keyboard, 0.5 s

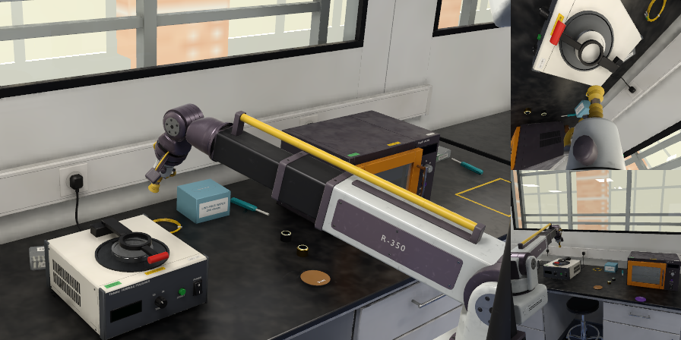R -186 648 1484, -35 90 28, -94 -35 -6, 40. Camera 954, 2 37 93, 100 -6 0

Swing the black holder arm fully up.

> d23 f94 s50 i4 e16 j10
